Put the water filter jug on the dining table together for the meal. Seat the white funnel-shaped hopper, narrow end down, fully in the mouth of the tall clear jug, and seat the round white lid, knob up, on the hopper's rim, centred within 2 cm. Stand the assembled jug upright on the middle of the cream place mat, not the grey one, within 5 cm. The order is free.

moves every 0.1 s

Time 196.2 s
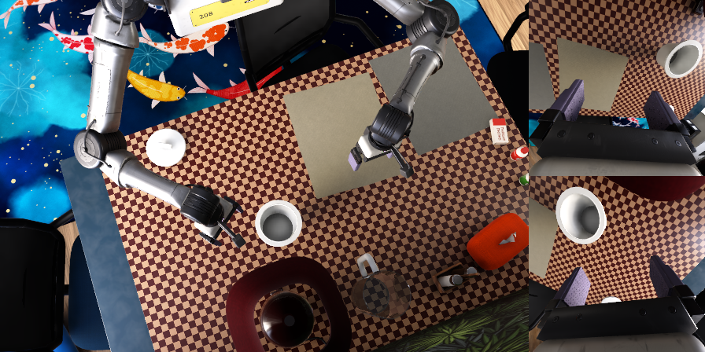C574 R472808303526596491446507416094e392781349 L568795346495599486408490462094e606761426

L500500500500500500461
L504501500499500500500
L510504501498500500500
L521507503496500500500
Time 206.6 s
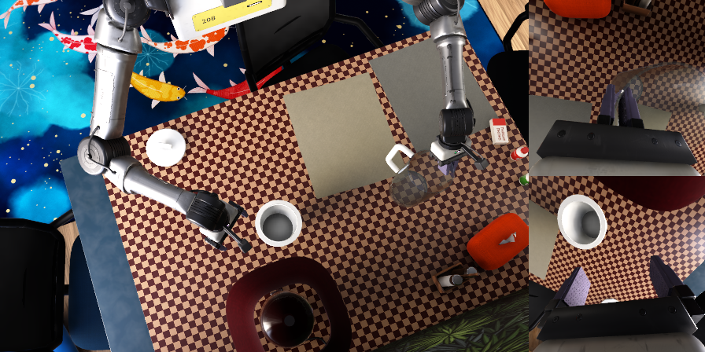C574 R478808303526596492449507414094e395781344 L631821353517588456410496457010e613765446

L500497498500500502500 B458500560
B467503549
B476503535
B486501520
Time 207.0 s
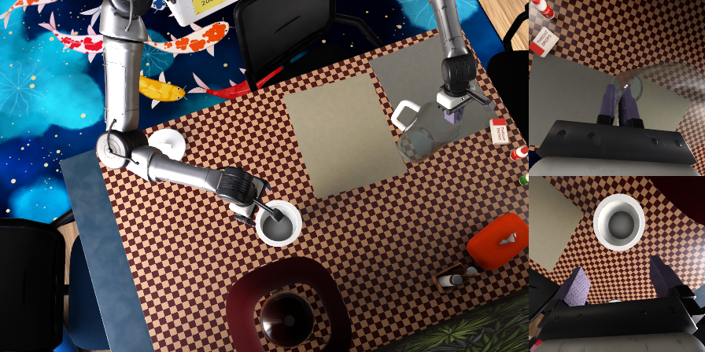C574 R494808318527596496461507408094e406781349 L638821388522589459416496446010e607765481

hold
hold
hold
hold
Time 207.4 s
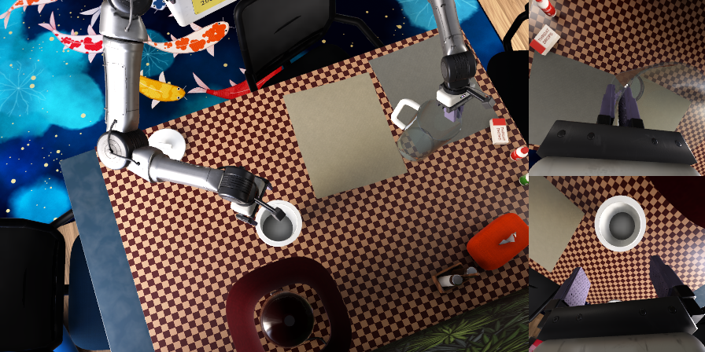C574 R494808317527596496461507408094e407781349 L638821387522588459416495445010e606765484

hold
hold
hold
L494498502
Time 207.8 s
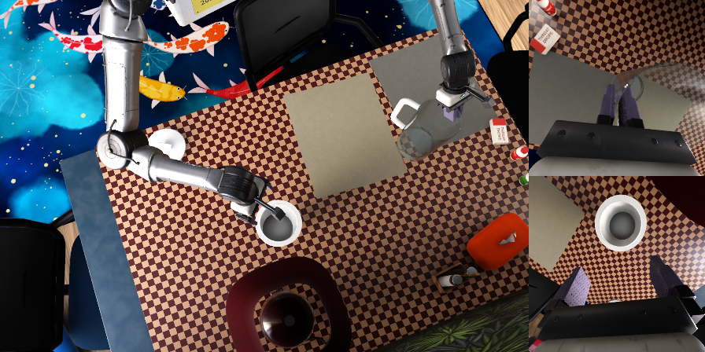C574 R494808318527596496461507408094e407781349 L638821388522589459416496445010e606765484

L485499504
L474500508
L465500510
L456501513500499502500
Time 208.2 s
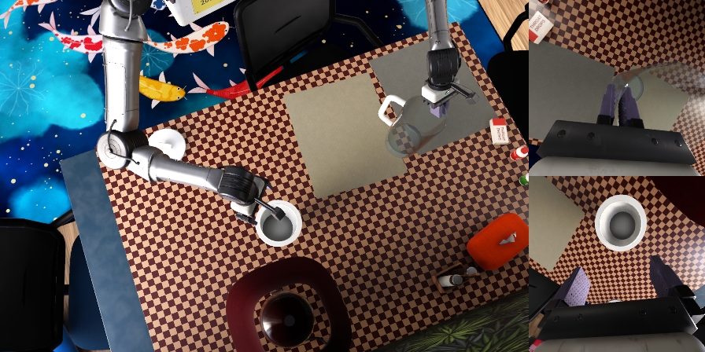C574 R494808318527596496461507408094e407781349 L626822392523588459417496445010e606765489

L451501514
L449501514
L449501514499500501500
L449501514
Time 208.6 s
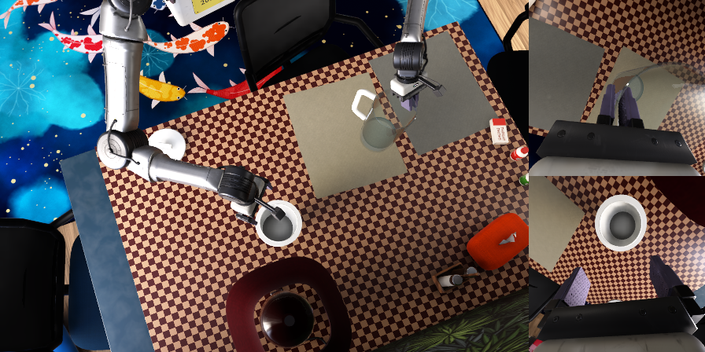C574 R494808318527596496461507408094e407781349 L604823398524588459417497444010e605766495

L450501514500499502500
L453501513
L459501511
L470500508499500502500
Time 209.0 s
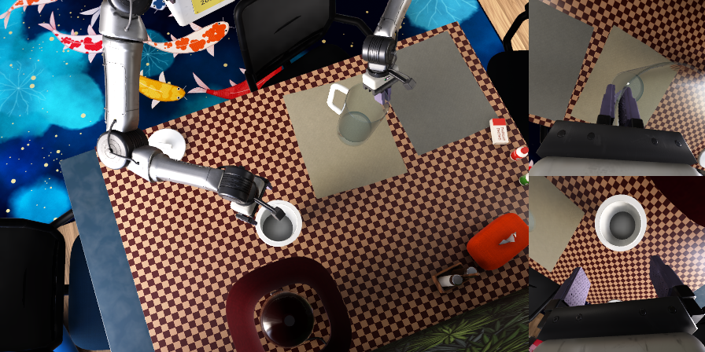C574 R494808318527596496461507408094e407781349 L586824403524588460418497443010e603770497

L481499505
L491499502
hold
hold
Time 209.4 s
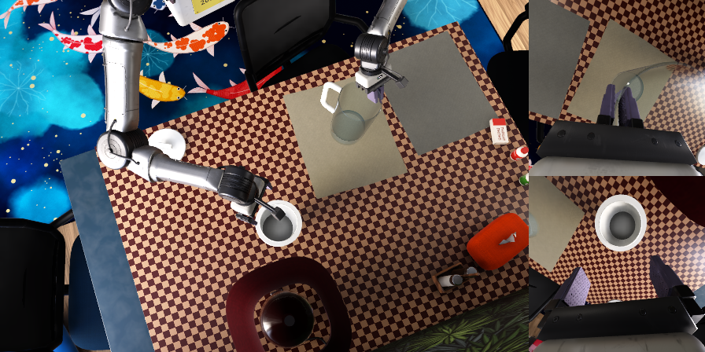C574 R494808318527596496461507408094e407781349 L582824404524588460418496443010e602771497

L500498500
hold
hold
L500498499
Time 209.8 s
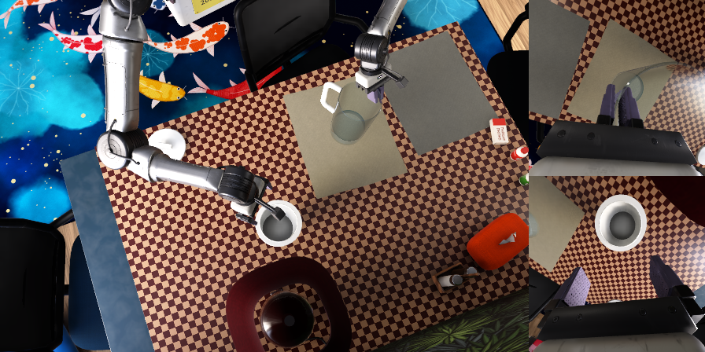C574 R494808318527596496461507408094e407781349 L582824404524588460418496443010e602771497

L500498498
hold
hold
hold
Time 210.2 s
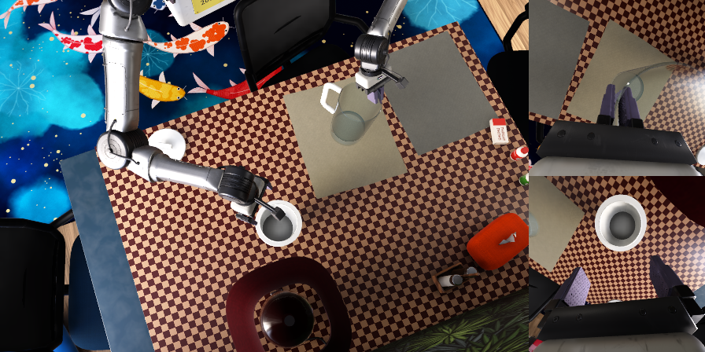C574 R494808318527596496461507408094e407781349 L582824403524588460418496443010e602771497

L500503502498500499500
L501507503497500497500
L502511504497500495500
L503512504497500495500
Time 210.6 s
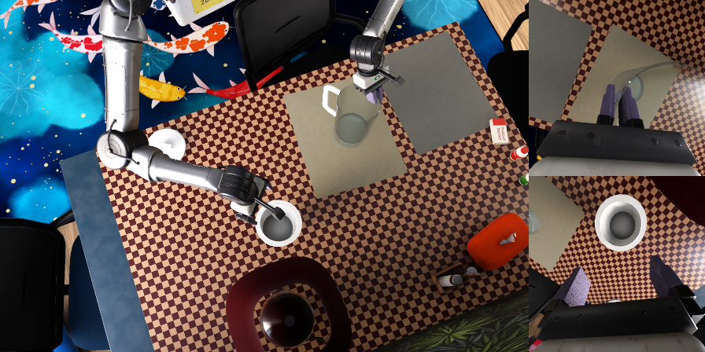C574 R494808318527596496461507408094e407781349 L583828405531585457418500443010e601773498

L503510503498500496500
L501507502499501498500
L500502501499501499500
hold
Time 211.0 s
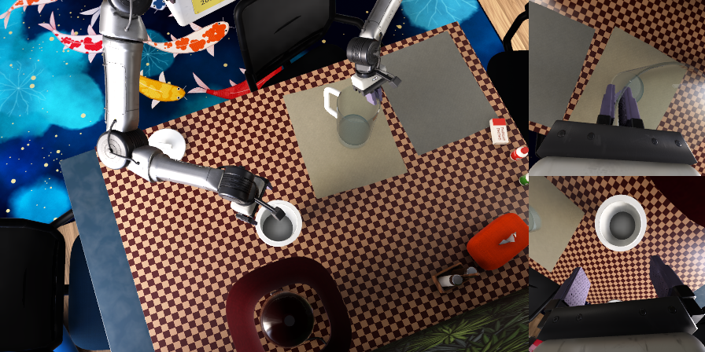C574 R494808318527596496461507408094e407781349 L583831405534583455418503443010e600775499

hold
L500499500
hold
hold
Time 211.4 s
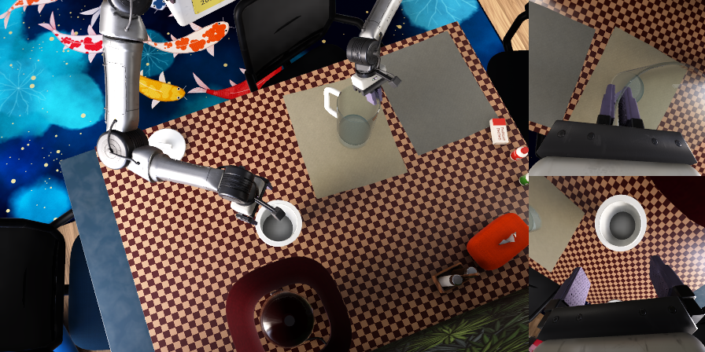C574 R494808318527596496461507408094e407781349 L583831405534583455418503443010e600775499

L499499498500500503500
L498500497501500505500
L497500496501500507500
L497500495501499506500
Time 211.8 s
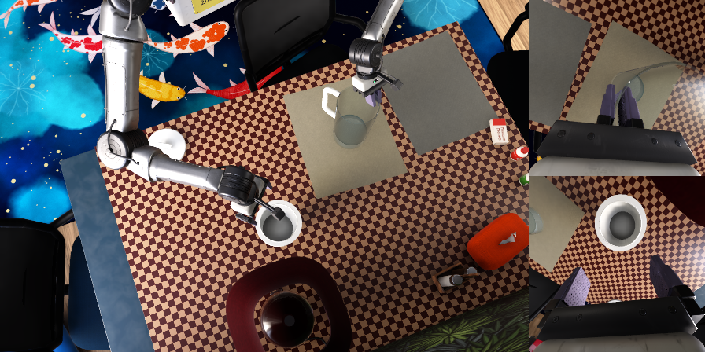C574 R494808318527596496461507408094e407781349 L583832404528586457418499443010e600775498

L497503497501499505500
L498506498500500504500
L499505500
hold
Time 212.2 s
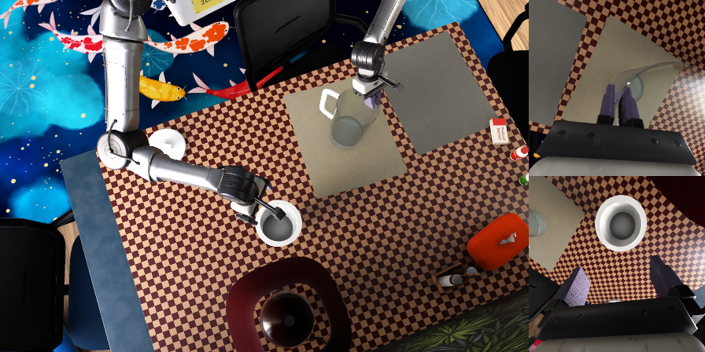C574 R494808318527596496461507408094e407781349 L582834403525587458418496443010e600775497

hold
hold
L500503501501500500532
hold
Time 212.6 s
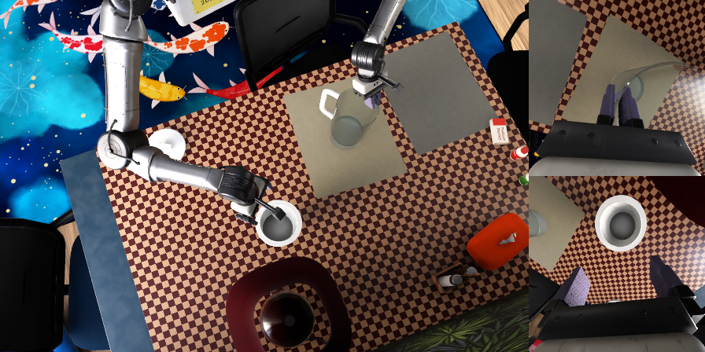C574 R494808318527596496461507408094e407781349 L582834403525588459418496443010e600775497

hold
hold
hold
hold
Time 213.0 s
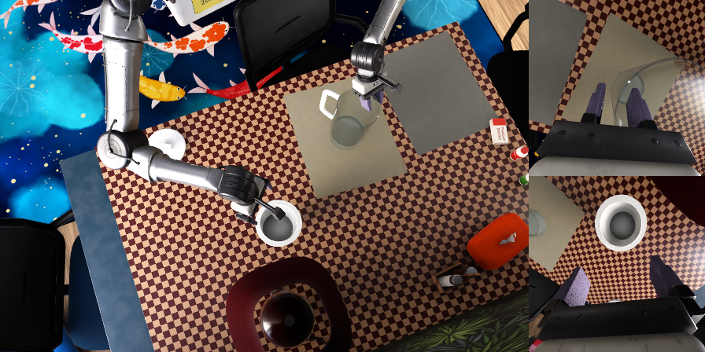C574 R494808318527596496461507408094e407781349 L582834404525588459418496443040e600776497

hold
L500500500
hold
hold
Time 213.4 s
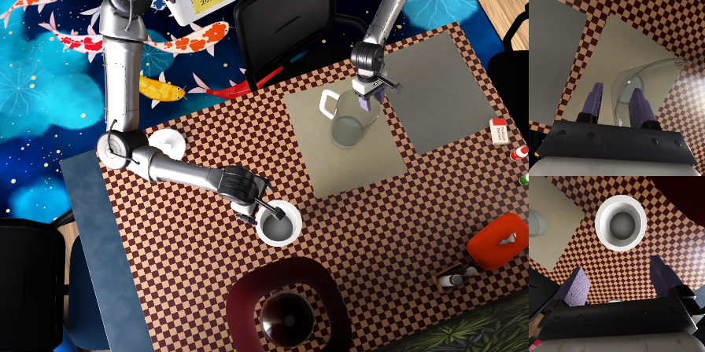C574 R494808318527596496461507408094e407781349 L582834403525588459418496443042e600776497

R500504498499502499468 L499493501
R501509495499504498500 L498485503
R501516492498506496500 L497473507
R502521489496509494500 L497465509
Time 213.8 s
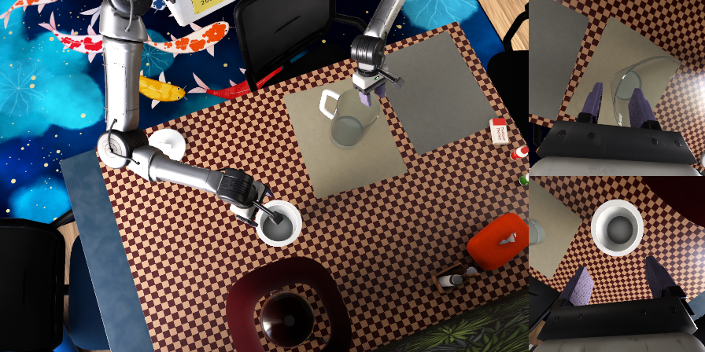C574 R494813315531595492455507411078e406782350 L581826405525588459418496443042e601773498

R502526486495512493500 L505462514
R502530485494513493500 L517466519
R503531484492514493500 L532477522
R502531484491514494500 L542489523
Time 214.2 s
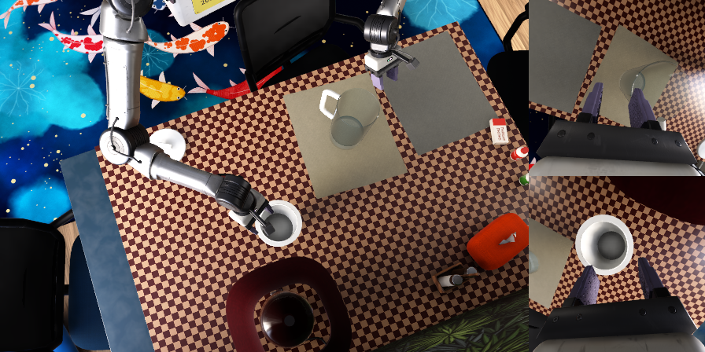C574 R495825308537590476439504421062e405788355 L590814413525588459418496443042e605760507

R502527485492512495500 L543497522499500500500
R501523487493511496500 L539500519
R500517490494508497500 L529500514
R500511494496505498500 L519500509
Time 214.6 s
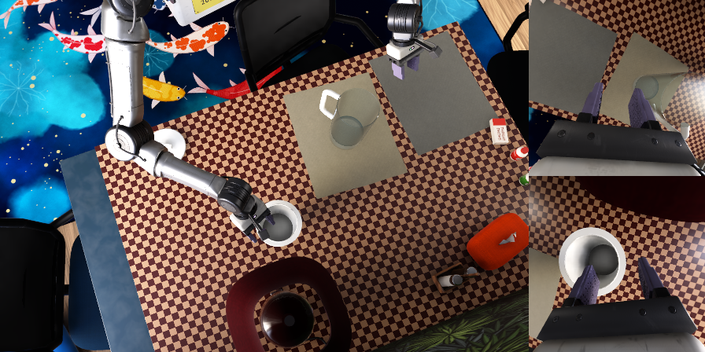C574 R495834304537585463429501430062e406793360 L605814421525587458418496443042e605749517

R500505497498503499500 L509500505
hold
L500500500
hold
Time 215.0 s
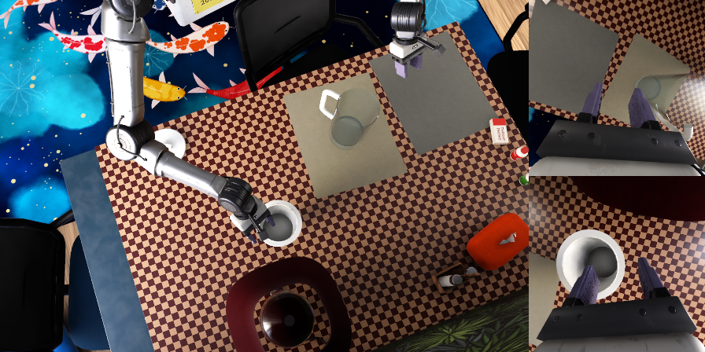C574 R496835303537584461428500431062e407794360 L606814422525587458418496443042e605748518

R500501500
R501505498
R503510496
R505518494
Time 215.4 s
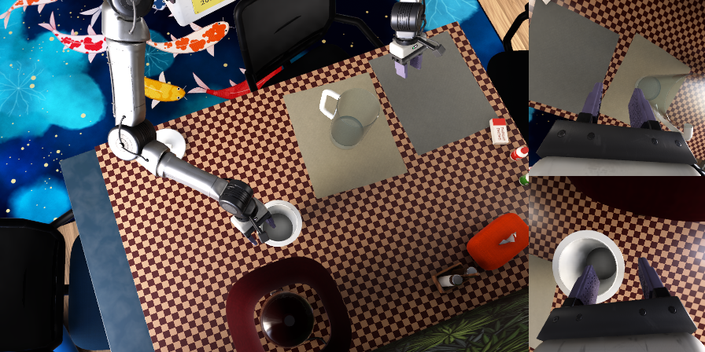C574 R496838302537585461428500431062e408795360 L606814421525587458418496443042e605748518

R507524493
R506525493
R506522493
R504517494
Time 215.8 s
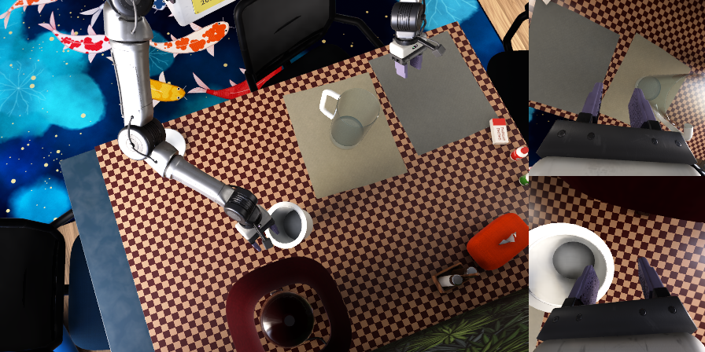C574 R499848299537585462428500431062e414796361 L606814421525587458418496443042e605748518

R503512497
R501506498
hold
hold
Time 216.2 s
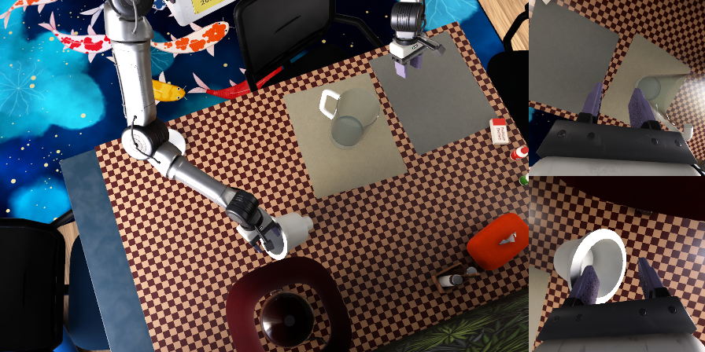C574 R499850298537585462428500431062e416797362 L606814421525587458418496443042e605748518

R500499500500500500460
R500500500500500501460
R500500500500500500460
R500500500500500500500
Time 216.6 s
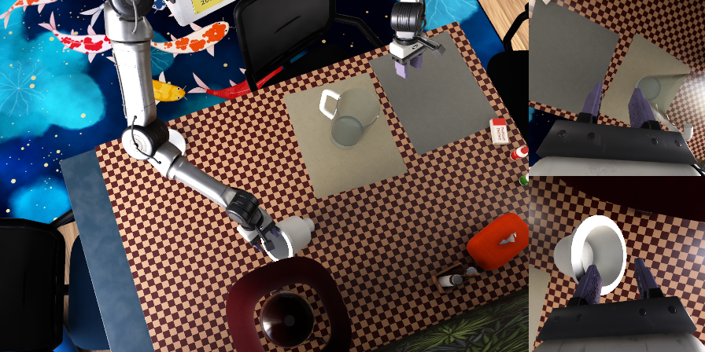C574 R499850298537585462428500431048e416797362 L606814421525587458418496443042e605748518

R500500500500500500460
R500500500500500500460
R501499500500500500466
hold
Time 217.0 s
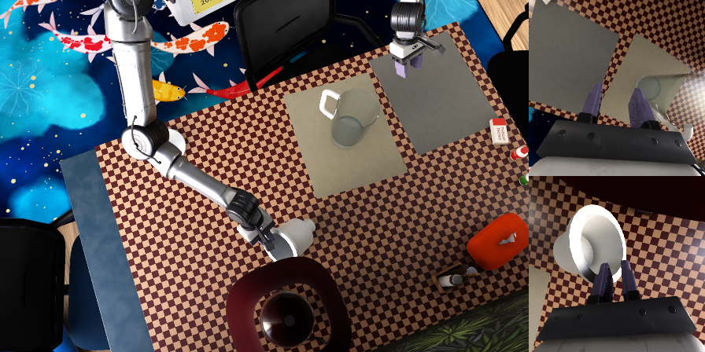C574 R500850298537585461428500431012e416797362 L606814421525587458418496443042e605748518

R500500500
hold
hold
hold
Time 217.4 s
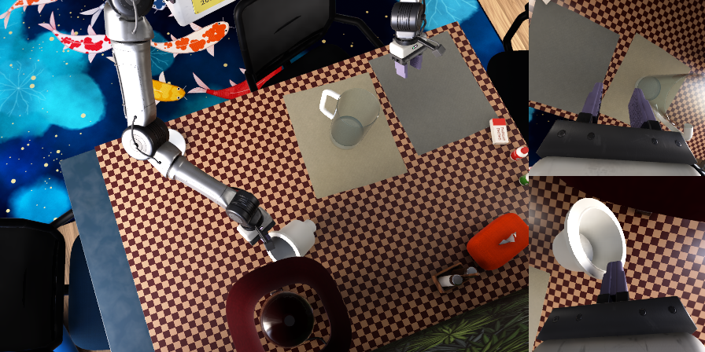C574 R499850298537585461428500431000e416797362 L606814421525587458418496443042e605748518

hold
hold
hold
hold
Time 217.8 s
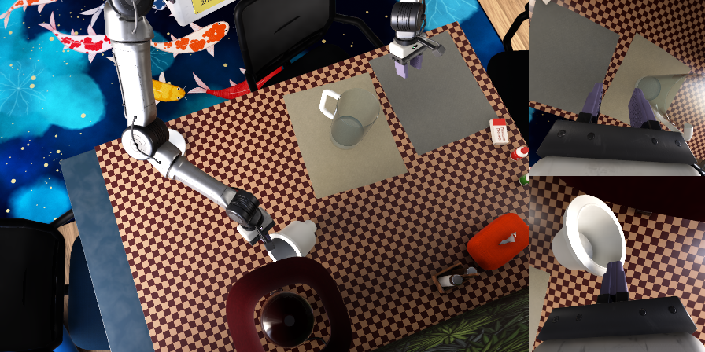C574 R499850298537585461428500431000e416797362 L606814421525587458418496443042e605748518

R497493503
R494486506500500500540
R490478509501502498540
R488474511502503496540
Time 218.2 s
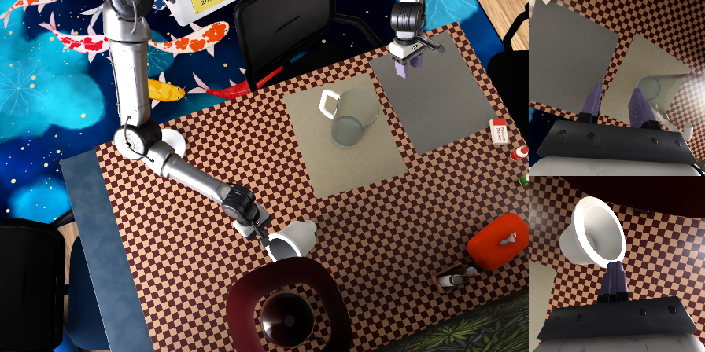C574 R497843301538584461426502432000e411796362 L606814421525587458418496443042e605748518

R489477508505505492540
R492484503507508489540
R494490500509510488540
R495492499510510488534
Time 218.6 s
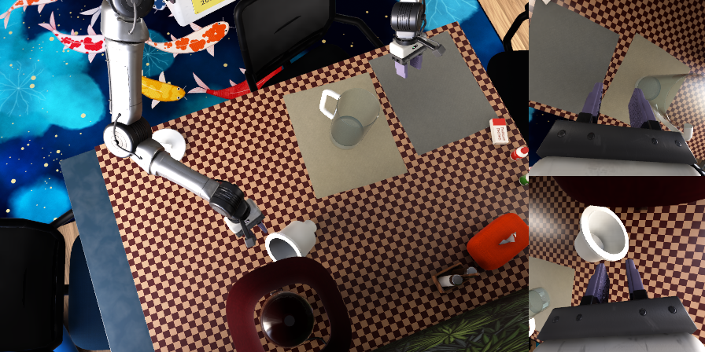C574 R493837302546582465421520443033e404797363 L606814422525587458418496443042e605748518

R495493499511509487500
R496493498512509488500
R496493498513509489500
R496492499513508489500
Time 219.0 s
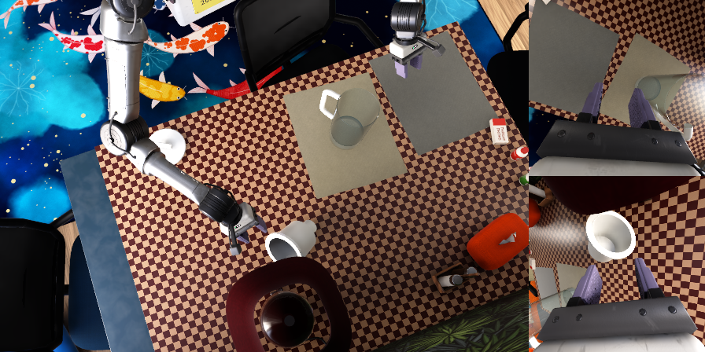C574 R491834302556579473420543459053e401797365 L606814421525587458418496443042e605748518

R495493499514508489500
R495493499515508490500
R496493499515508491500
R496493499515507492500
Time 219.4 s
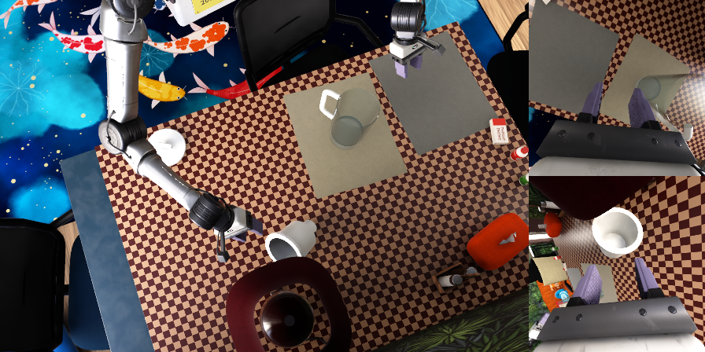C574 R489831301564575483424561480053e400798365 L606814421525587458418496443042e605748518

R495493500516507493500
R495493500516506493500
R496493499515506494500
R496494499514505496500
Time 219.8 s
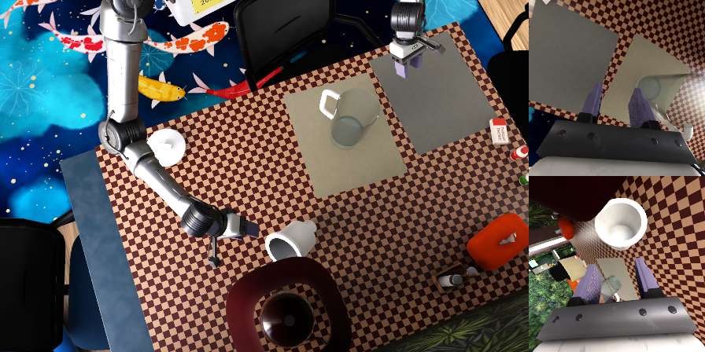C574 R487828301570571493429570502053e400797365 L606814422525587458418496443042e605748518

R497496500511503497500
R498498500507502498500
R499499500504501499500
hold
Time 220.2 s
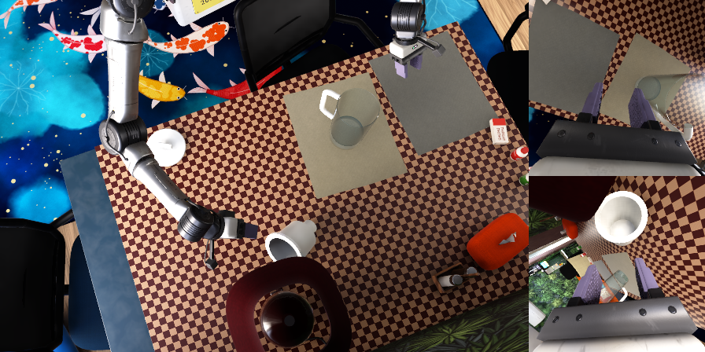C574 R486827301572570498431571511053e401797364 L606814422525587458418496443042e605748518

hold
hold
R500503500e502506502 L500504500e500504500
R500510500e502512502 L500510500e500510500
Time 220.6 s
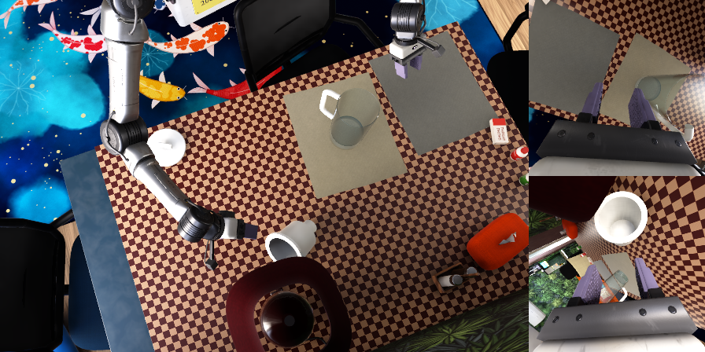C574 R486828301572570498431571511053e401798365 L606815421525587458418496443042e605748518

R500517501e500518501 L500517500e500517500
R500522500e500521500 L500522500e500522500
R500527499e501523501 L500527500e500525499
R500526500e501522501 L500526500e500524499
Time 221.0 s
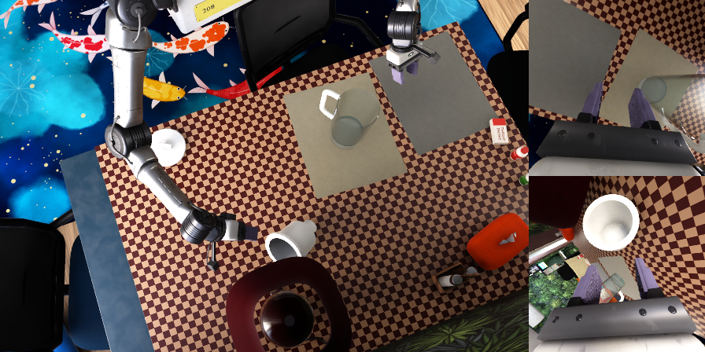C574 R486838301572570498431571511053e401806365 L606825421525587458418496443042e605757518

R500523500e500521501 L500523500e500522499
R500521500e499521500 L500520500e500521500
R500521500e499522500 L500520500e500521500
R500522500e499522500 L500522500e500522500
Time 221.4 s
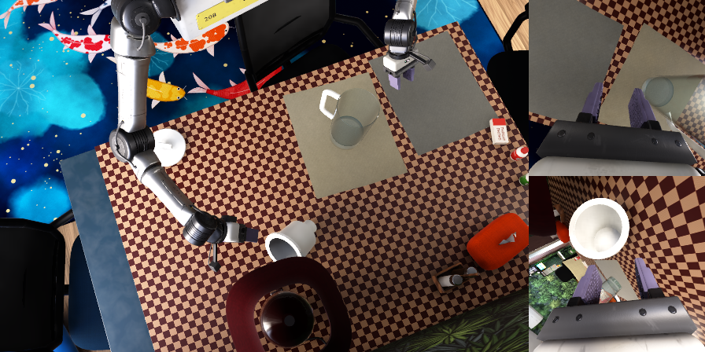C574 R487847301572570498431571511053e401815365 L606834421525587458418496443042e605766518

R500523500e500522501 L500523500e500523499
R500521500e500521500 L499521500e500521500
R500520500e500521500 L499520500e500521500
R500520500e499521500 L500520500e500521500
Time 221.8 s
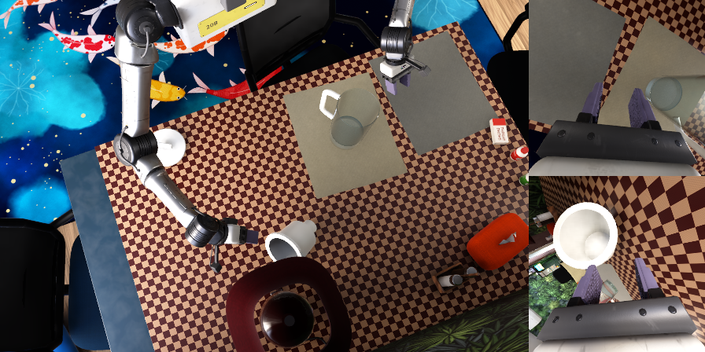C574 R486856301572570498431571511053e401824365 L606843421525587458418496443042e605776518

R500519500e499521500 L500520500e500521500
R500515500e499520499 L500515500e500518501
R500509500e499514499 L500509500e500512501
hold
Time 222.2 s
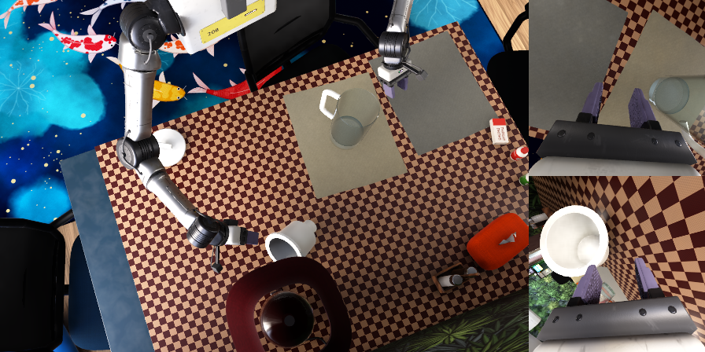C574 R486862301572570498431571511053e401832365 L606849421525587458418496443042e605783518

L501500500
hold
R500501500
hold
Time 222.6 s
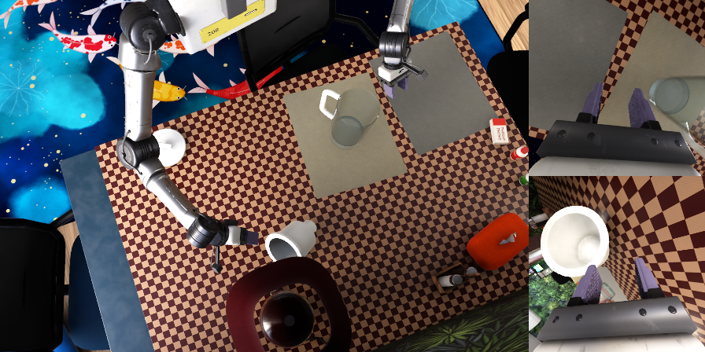C574 R486862301572570498431571511053e401832365 L606849421525587458418496443042e605783518

R503501497
R508503493
R515505486
R523508479
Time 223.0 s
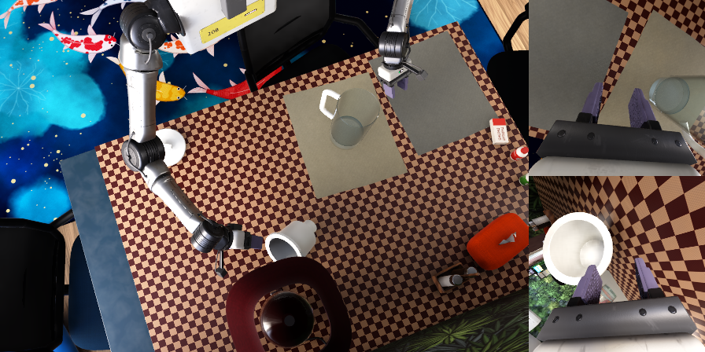C574 R491863297572570499431571511053e406832363 L606849422525587458418496443042e605783518

R527512480501500500500
R526516487502499500500
R523519496502498500500
R521519501502498500500
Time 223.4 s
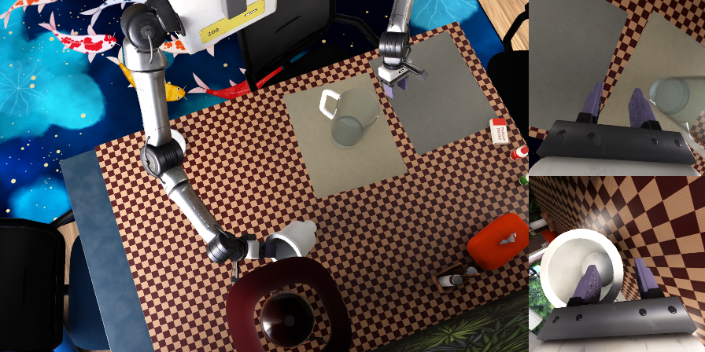C574 R502870292572569502431571511053e420828358 L606849421525587458418496443042e605783518

R518516502502498500500
R513512501502498500500
R508508500
hold
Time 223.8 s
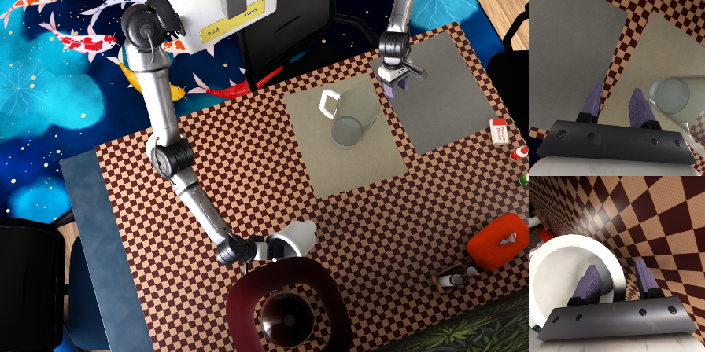C574 R507875293572569505431571511053e429827357 L606849421525587458418496443042e605783518

hold
hold
R500500501500500500460
R500500500500500500460
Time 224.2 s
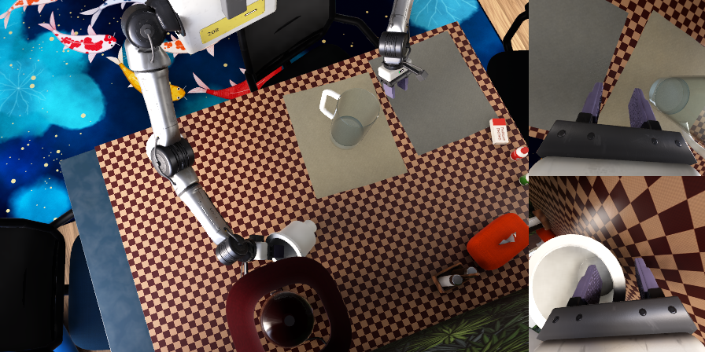C574 R507875293572569505431571511053e429827357 L606849421525587458418496443042e605783518

R500501500500500500460
hold
R500500500
R500500500500500500460
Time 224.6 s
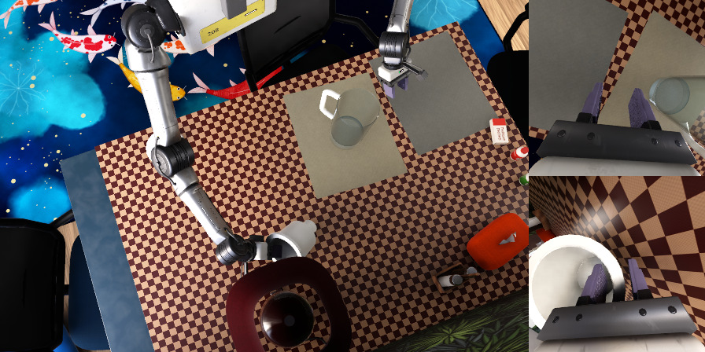C574 R507875293572569505431571511031e429827357 L606849421525587458418496443042e605783518

R500500500500500500465
hold
hold
hold
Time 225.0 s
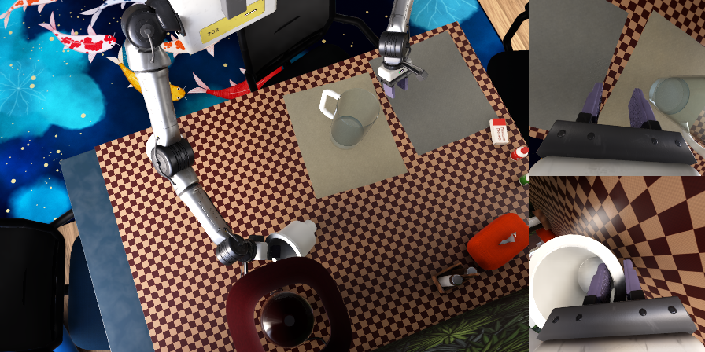C574 R507875293572569505431571511023e429827357 L606849421525587458418496443042e605783518

hold
hold
hold
hold
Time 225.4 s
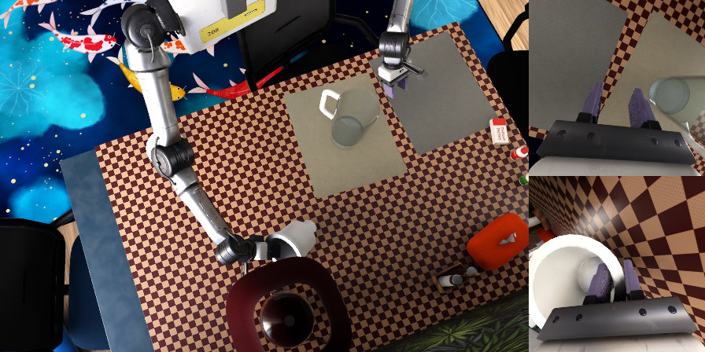C574 R507875293572569505431571511023e429827357 L606849421525587458418496443042e605783518

R500495505
R499490512
R498488523499500501500
R497488534498500502500
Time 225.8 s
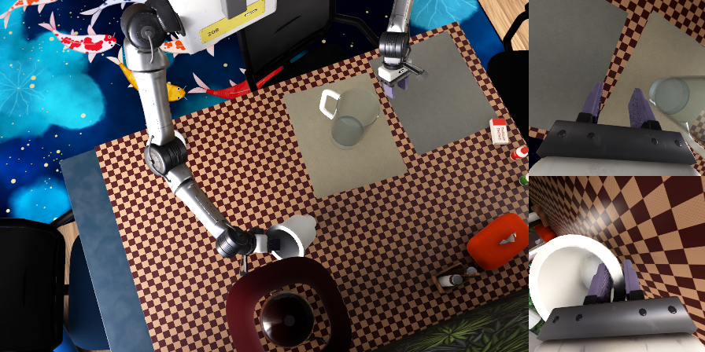C574 R506871300571570504430570511022e423830360 L606849421525587458418496443042e605783518

R497487542494499506500e468517519
R496486544491499509500e471513517
R496484537488497511500e477506510
R497483529488495512500
